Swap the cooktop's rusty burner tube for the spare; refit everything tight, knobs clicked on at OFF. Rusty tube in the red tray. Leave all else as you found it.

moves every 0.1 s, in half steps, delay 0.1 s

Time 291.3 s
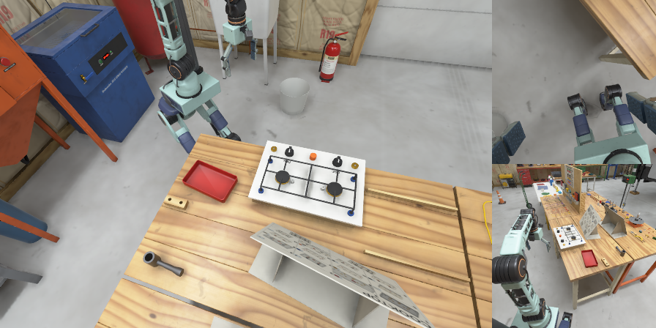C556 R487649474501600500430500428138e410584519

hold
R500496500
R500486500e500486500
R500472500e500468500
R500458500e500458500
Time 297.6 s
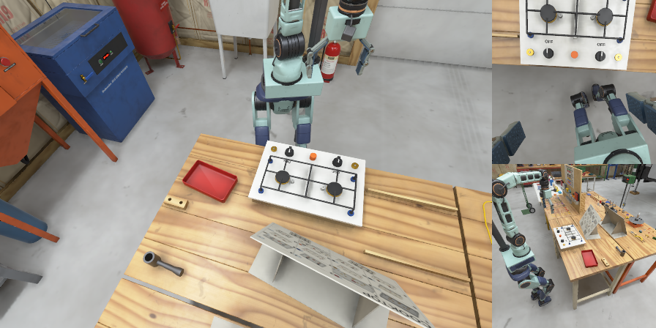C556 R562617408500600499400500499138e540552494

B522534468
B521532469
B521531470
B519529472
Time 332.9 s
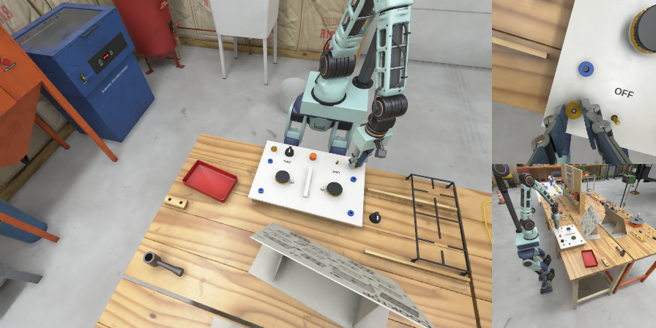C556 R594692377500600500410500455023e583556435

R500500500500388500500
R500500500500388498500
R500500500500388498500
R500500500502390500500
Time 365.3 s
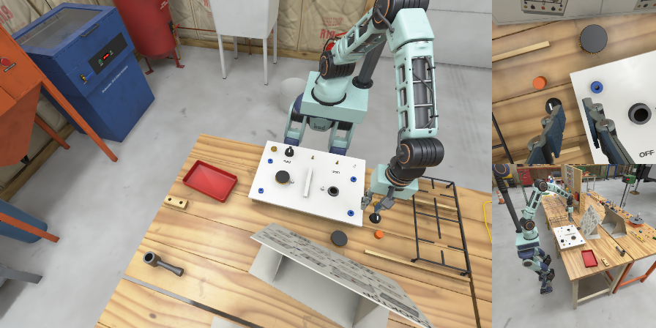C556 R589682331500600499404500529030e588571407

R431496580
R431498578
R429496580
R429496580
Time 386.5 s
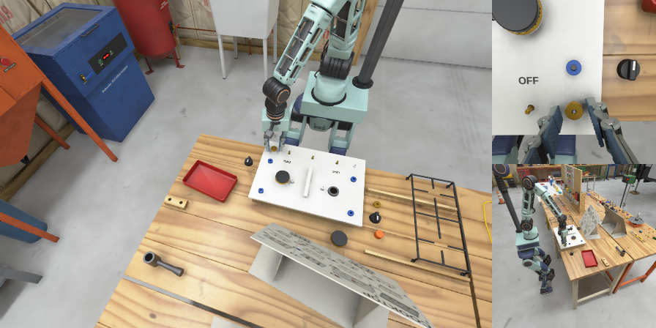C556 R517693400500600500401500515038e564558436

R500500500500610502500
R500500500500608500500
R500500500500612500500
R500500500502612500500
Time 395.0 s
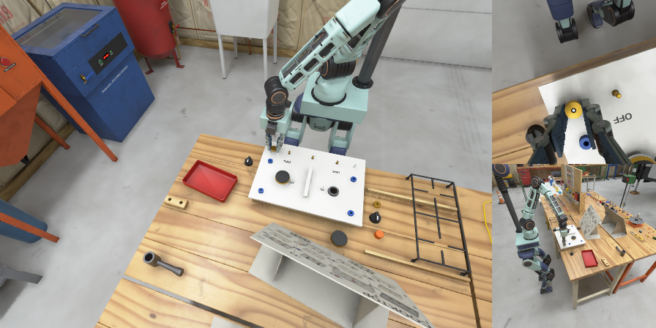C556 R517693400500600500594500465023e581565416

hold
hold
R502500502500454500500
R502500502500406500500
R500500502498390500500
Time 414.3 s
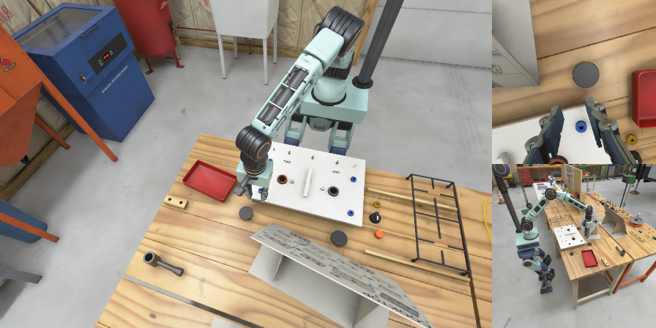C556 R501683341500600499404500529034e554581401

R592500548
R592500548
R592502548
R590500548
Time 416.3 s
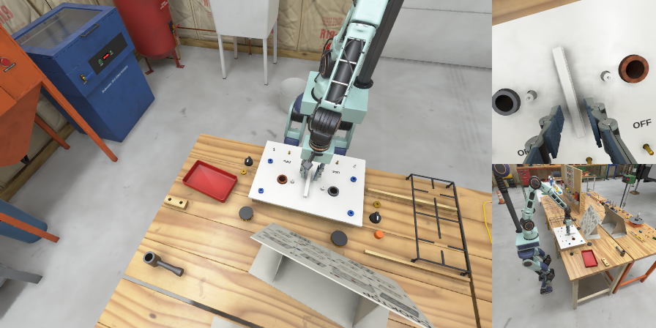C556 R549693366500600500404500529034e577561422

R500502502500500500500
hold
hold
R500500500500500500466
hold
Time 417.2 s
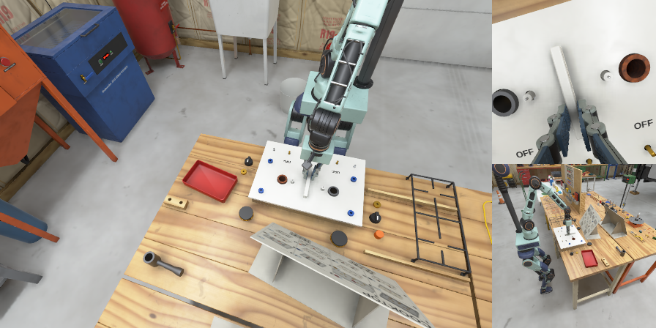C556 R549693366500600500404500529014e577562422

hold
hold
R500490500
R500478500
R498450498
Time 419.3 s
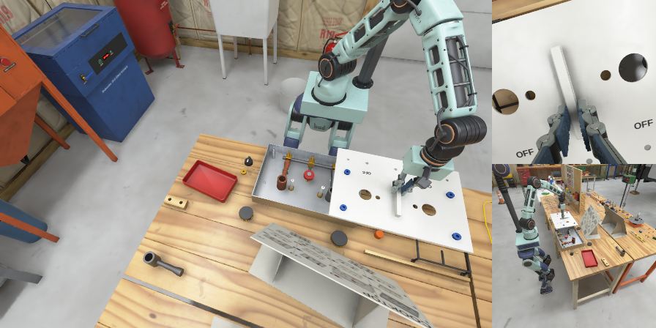C556 R618678340500600501405500530013e601567416

R602496463
R602498463
R600504462
R577530471498498500500
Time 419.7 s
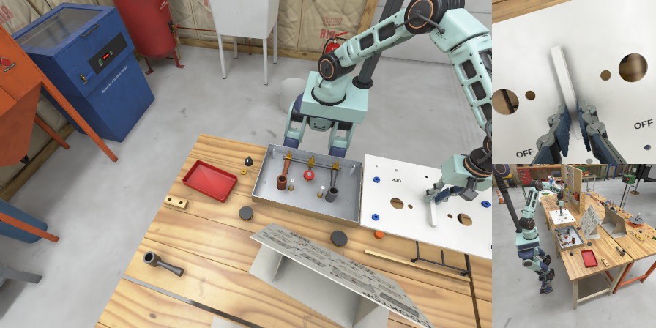C556 R641678332500600501405500530013e612577408

R552556480
R523560492
R504546498
R498528502
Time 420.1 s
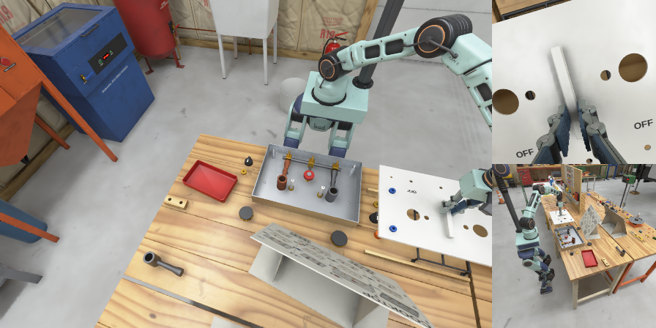C556 R653689327500600501404499529013e619588401

R498518502
R500504500
hold
hold
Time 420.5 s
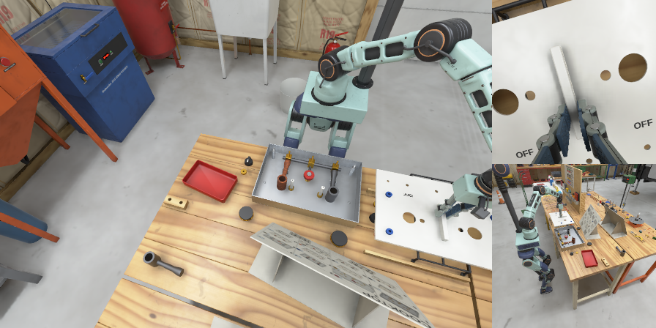C556 R653694327500600501404500529013e620589400

R500496500
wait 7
R500500500500500500520
hold
hold
hold
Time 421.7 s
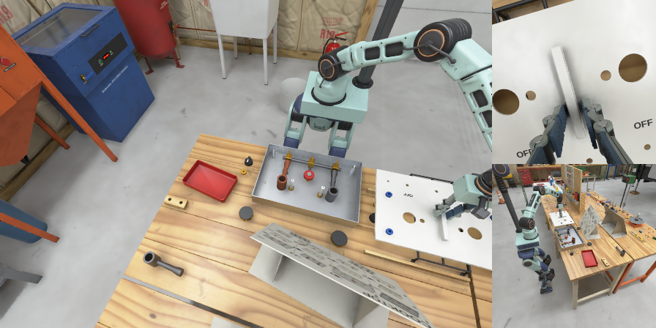C556 R653694327501600500404500529032e620589400

R500498502
R498486502
R498472500
R500466500
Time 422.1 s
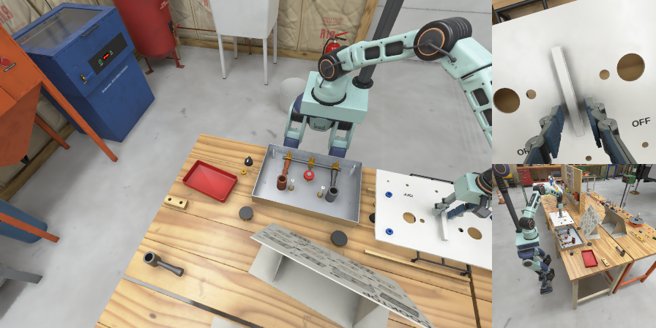C556 R653692327500600500404500529034e619588401

R494466501500500500496
R473464510
R448464518
R423476527
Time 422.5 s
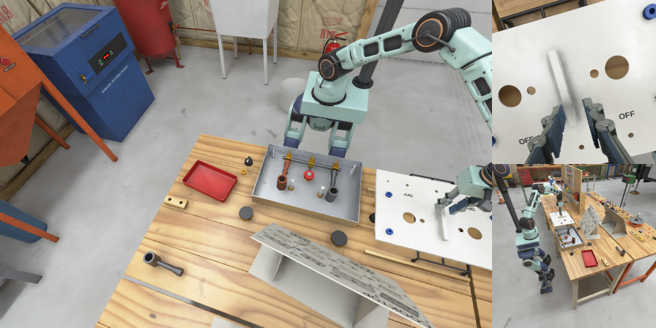C556 R649684328501600500404500529030e617584403

R405492534
R396500537
R398500537
R398500537
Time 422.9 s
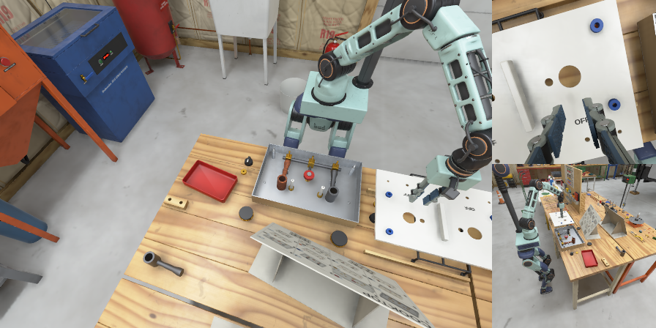C556 R629682336501600500404501529030e607573410

R398500537
R400500538
R402500538502500500500
R401500536
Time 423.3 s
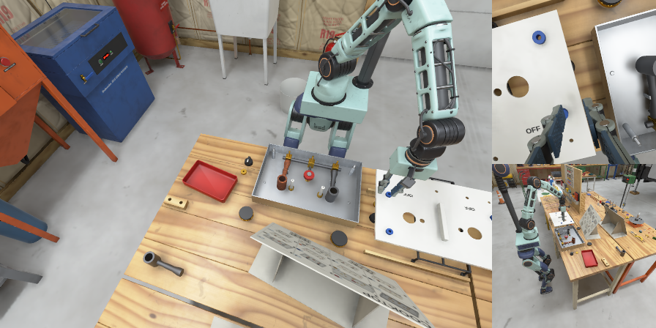C556 R606682344501600500404501529030e597566417

R401500536
R401500536
R400500538
R400500538
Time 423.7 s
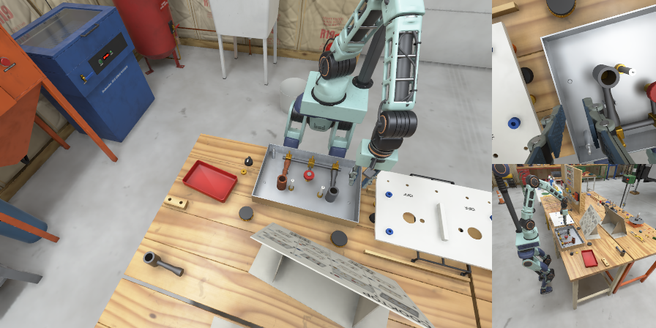C556 R581682353501600500404501529030e586560424

R398498537
R401498536
R401500536
R401502536
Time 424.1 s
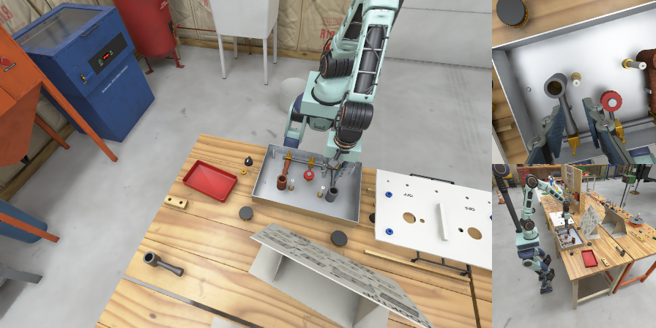C556 R562682360501600500404501529030e581559428

R401500536
R398498537
R403504536e478504496
R411520532e477510482
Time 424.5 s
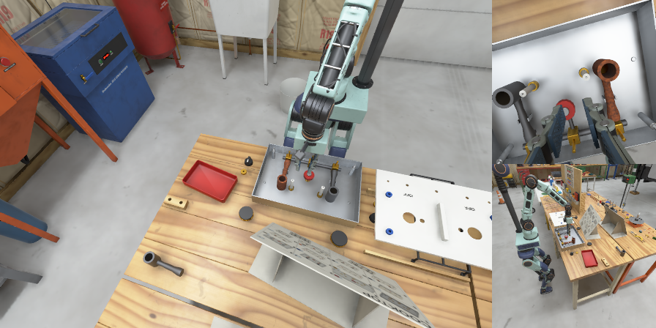C556 R540682369501600500404501529030e574558430

R426534526e474512474
R457540514e478514472
R483538507e488512477
R498522502e497506488
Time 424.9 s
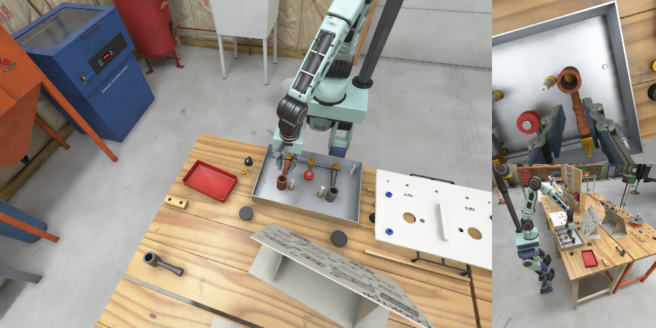C556 R526690373501600500404500529030e569561425

Re502502496
hold
hold
R500520500
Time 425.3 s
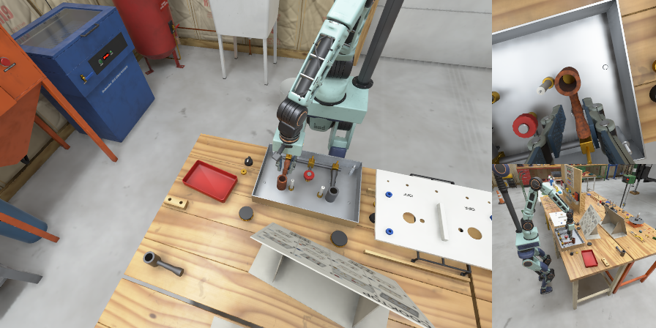C556 R526691374500600500404500529030e568562423

R500542500498502500500
R500552500
R498550500500500500500
R500540502
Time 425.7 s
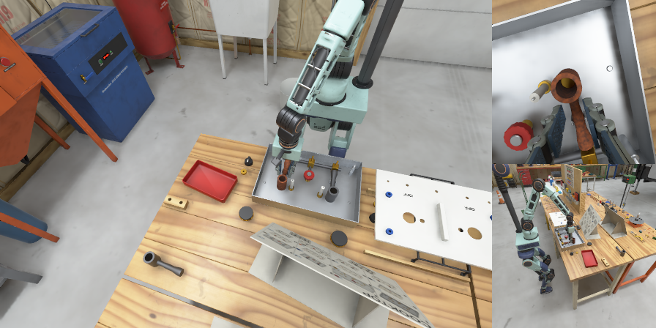C556 R526701374500600500404500530030e565566417

R500528500
R500514500
hold
hold
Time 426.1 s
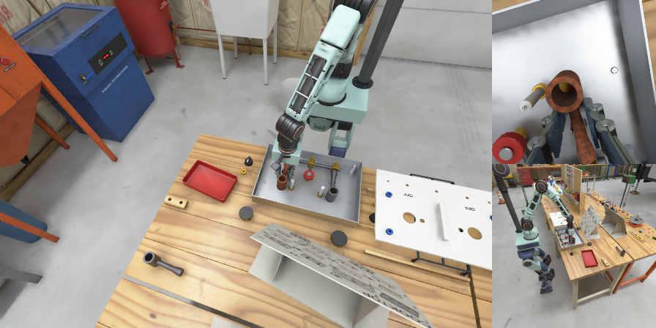C556 R526705374500600500404500529030e564567414

R500498500500500500477
hold
R500500500
hold
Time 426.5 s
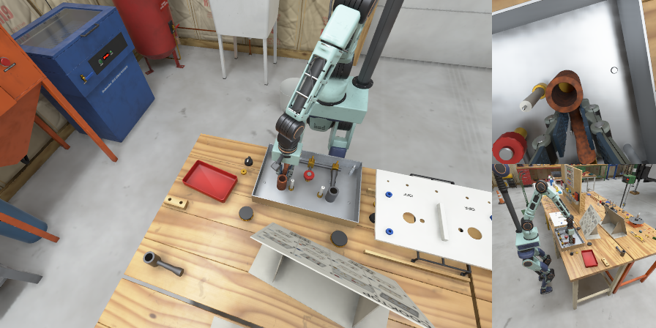C556 R526705374500600500404500529016e564567414

hold
hold
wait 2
R500494500
R500484500
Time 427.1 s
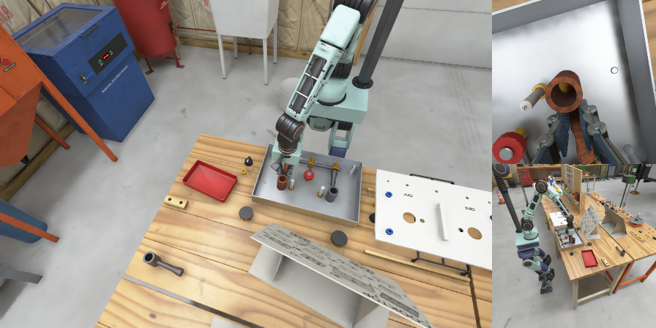C556 R526705374500600500404500529015e564567414

R500462500
R498440500500496500500
R494422499500482500500
R482420498500466500500
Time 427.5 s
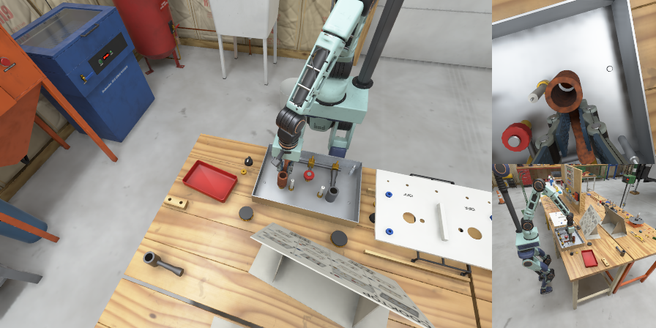C556 R526697374500600500404500528015e566564420

R454442496500458498500
R428468494500456498500
R408488494500456500500
R402498496500456500500
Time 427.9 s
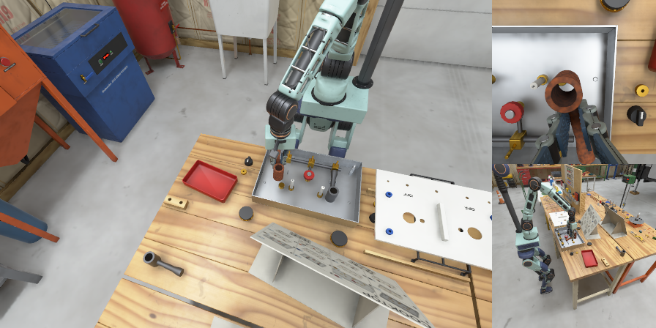C556 R516684373501600500400501499015e564562425

R398500493500456500500
R396500493498458502500
R398500493498458502500
R398500493498456502500
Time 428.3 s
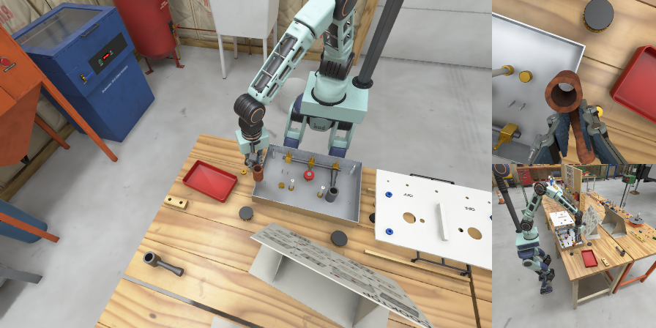C556 R494684372501600500406501467015e551568420

R396500493500456502500e439542481
R398500493500458502500e439546483
R400500493498458502500e435550488
R402504494498456500500
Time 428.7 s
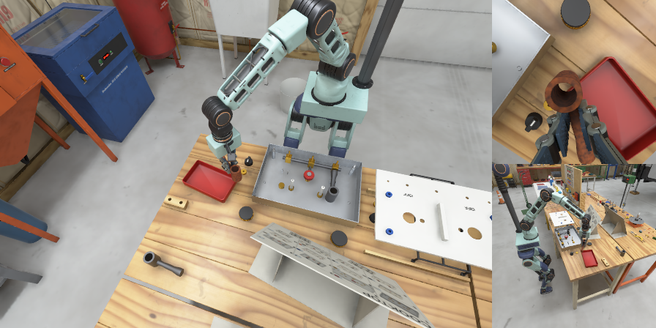C556 R472684371501600501422501438015e537577416

R420522495498456500500
R444540497500460502500
R470542497500468504500
R490536497498480502500
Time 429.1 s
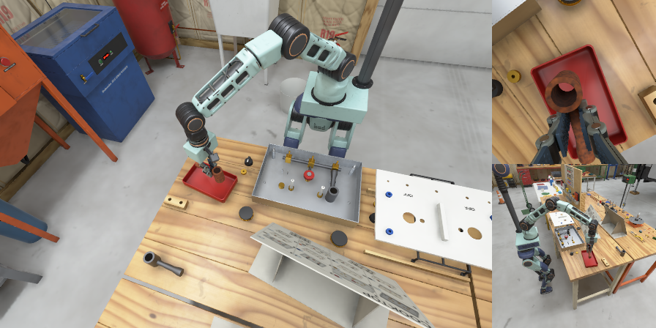C556 R454689370501600501446501416015e523590415

R500520500
R500504500500498500500
hold
hold
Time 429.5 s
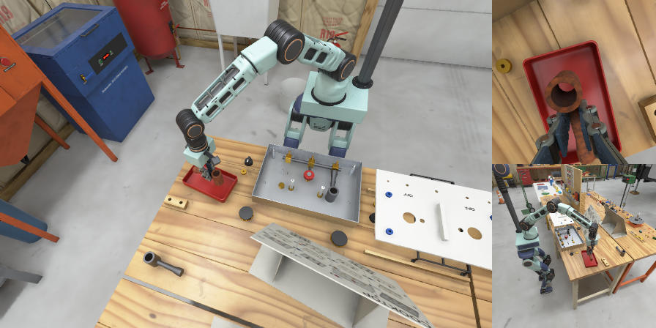C556 R453694370500600500454500411015e521592415

R496514504
R491528507
R489538507
R492540505
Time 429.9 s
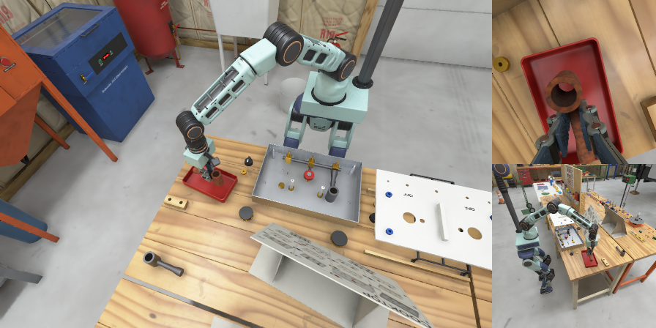C556 R452697370501600500454501411015e520594415

R496534504500500502500
R500526500
R502516500
R500512500
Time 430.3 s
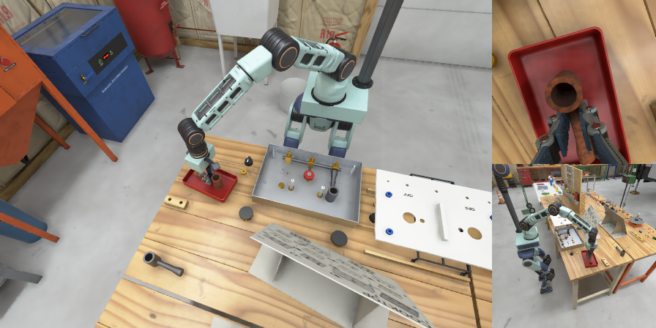C556 R451704371500600500454500411015e518597414

R500508500
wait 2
R500504500
R500504500500500498515
hold
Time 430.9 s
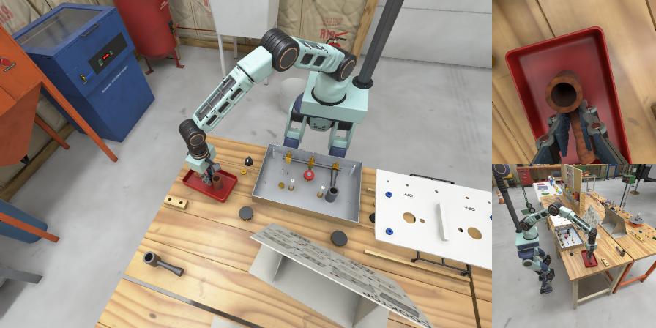C556 R451705371500600500454500411015e518597414

R502504500500500500500
R502500500
R500496500
R498482500
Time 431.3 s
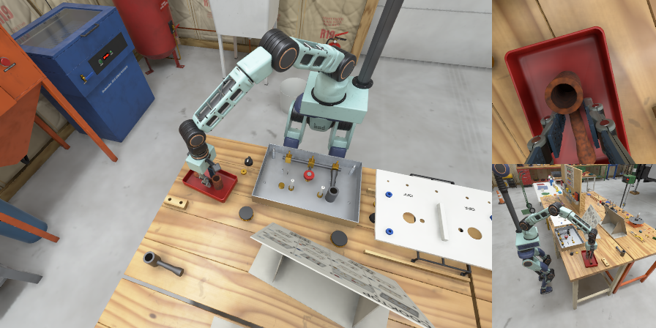C556 R451706371500600500454500411030e518598414

R500464500
R500440500
R500422500
R500418500
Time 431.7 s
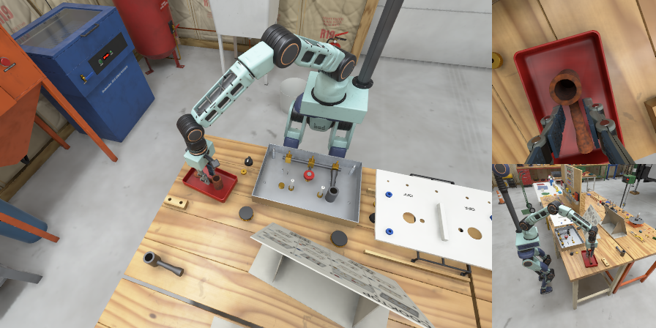C556 R451698371500600500454500411030e519594415

R500422500
R500440500
R500462500
R500484500
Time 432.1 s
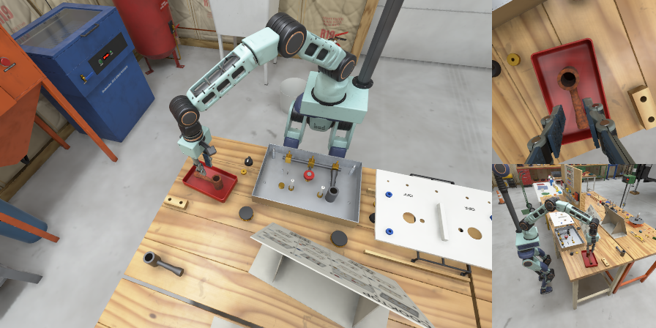C556 R451681371500600500454500411030e522589418

hold
hold
hold
hold
B500498500
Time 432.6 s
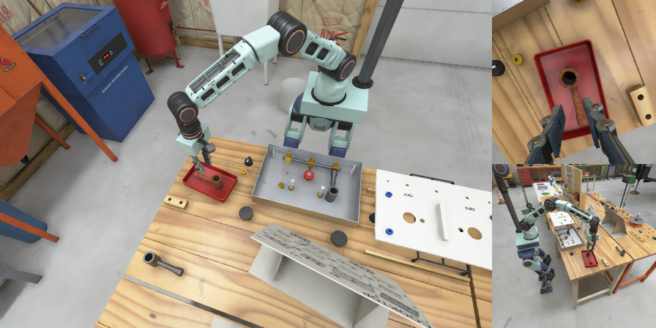C556 R451679371500600500454500411030e522588418

B500496500
B500494500
B500492500
B500489500
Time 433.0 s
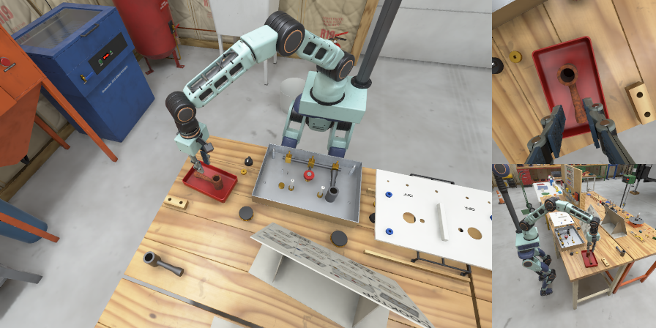C556 R448679372500600500454500411030e520588419

B499487500
B499486500
R500498500 B499484500
B500482500
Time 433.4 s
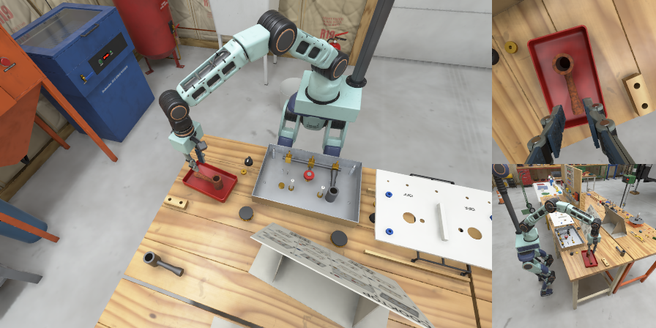C556 R443679374500600500454500411030e516588420

B500480500
B500478500
B499476500
B499475500
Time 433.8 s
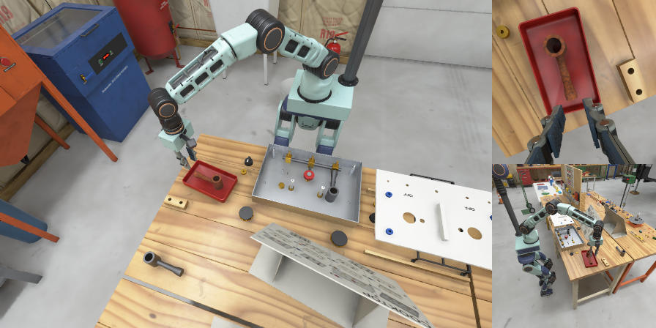C556 R435679377500600500454500411030e508588423

B499474500
B499472500
B499470500
B499469500
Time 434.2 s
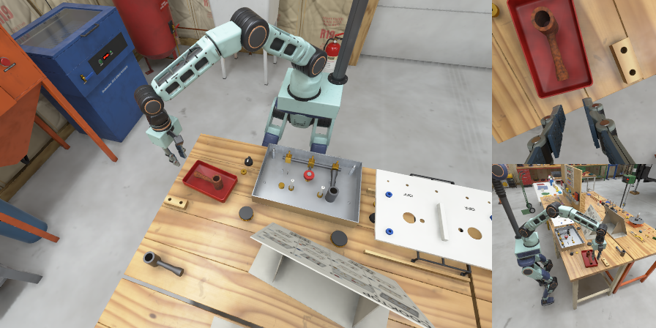C556 R423679381500600500454500411030e497588427

B499468500
B499466500
B499465500
B499464500
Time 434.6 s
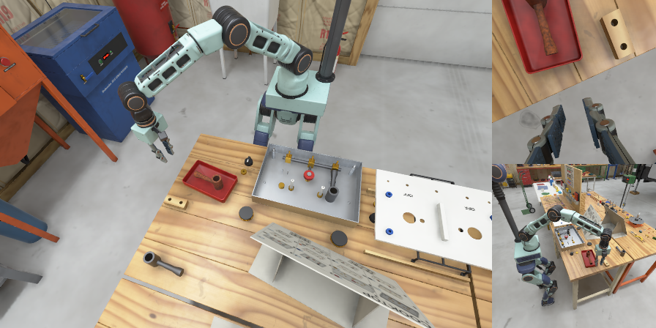C556 R410679386500600500454500411030e483588432

B499464500
B499462500
B499462500
B499462500
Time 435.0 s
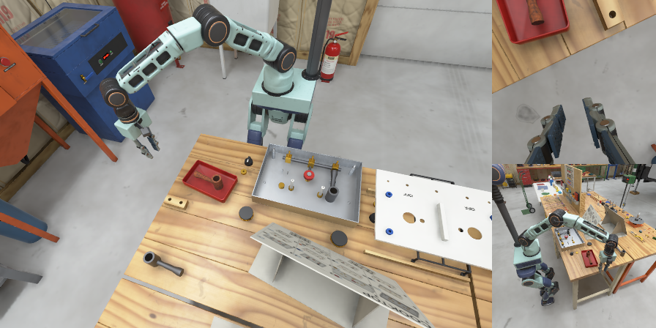C556 R394679391500600500454500411030e468588437

B499460500
B499460500
B499460500
B499460500
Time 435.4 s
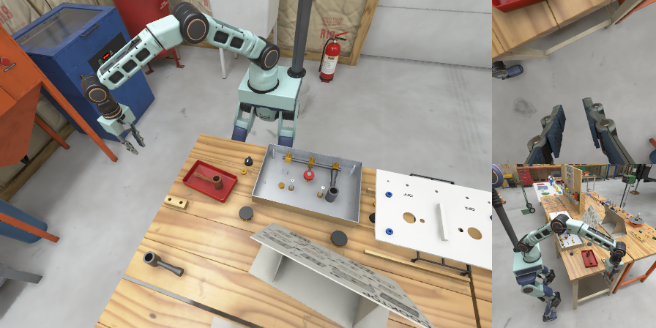C556 R378679397500600500454500411030e452588443

B499460500
B499460500
B499460500
B499460500
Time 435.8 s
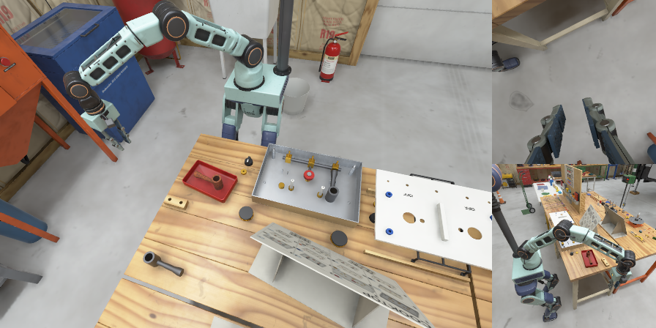C556 R361679403500600500454500411030e435588448

B498461500
B498462500
B499462500
B499462500
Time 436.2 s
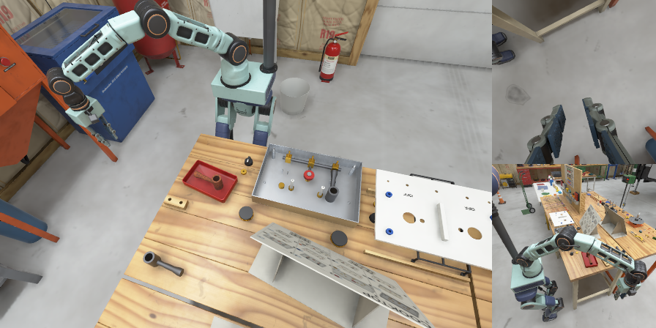C556 R345679409500600500454500411030e419588454

B499463500
B499464500
B499466500
B499466500
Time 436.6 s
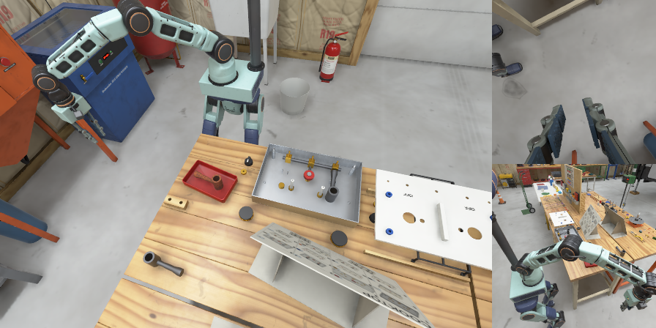C556 R328679414500600500454500411030e400588461

B499467500
B499469500
B499470500
B500472500
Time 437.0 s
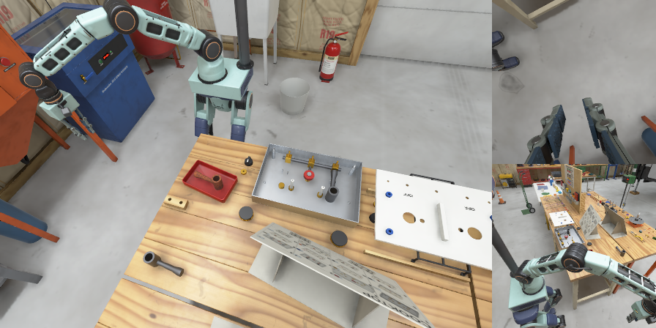C556 R316679418500600500454500411030e390588465

B500473500
B499474500
B499476500
B499478500
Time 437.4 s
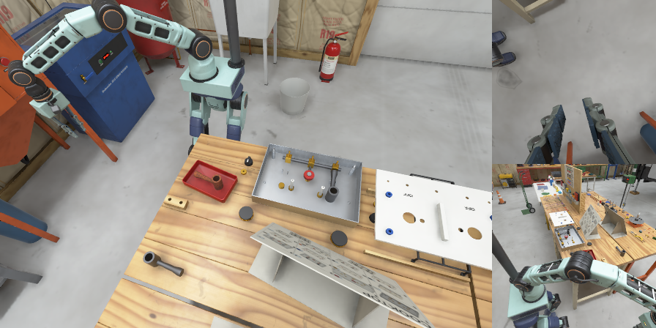C556 R305679422500600500454500411030e378588468

B500480500
B500482500
B499484500
B499486500
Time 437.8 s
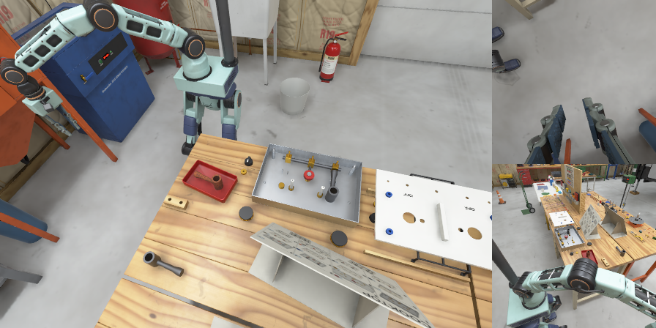C556 R297679425500600500454500411030e370588471

B500488500
B500489500
B500491500
B500494500
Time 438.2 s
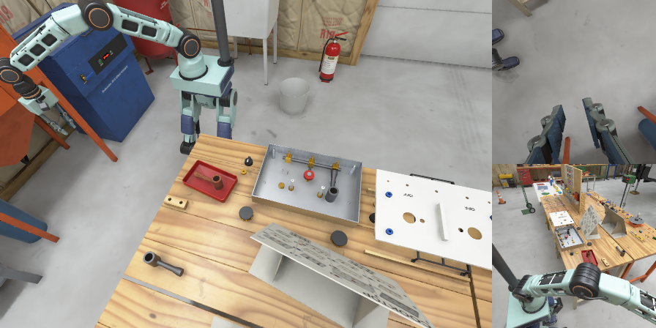C556 R292679427500600500454500411030e364588473

B500496500
hold
B500499502
B503497506
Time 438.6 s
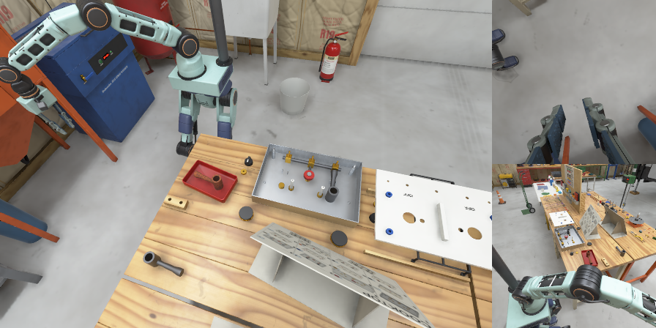C556 R291679427500600500454500411030e362588474

B506493511
B509489516
B512485522
B515482527
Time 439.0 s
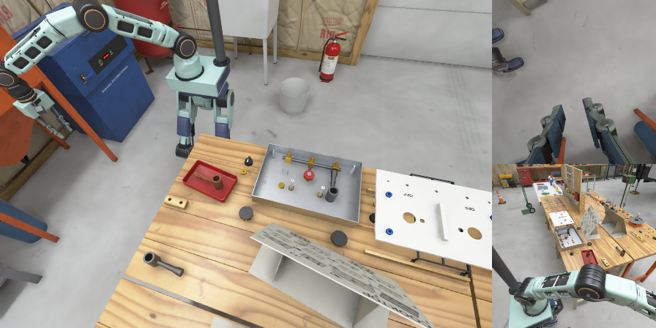C556 R290679420500600500458500409030e361588471

B517479532
B520477536
B522475540
B525472544
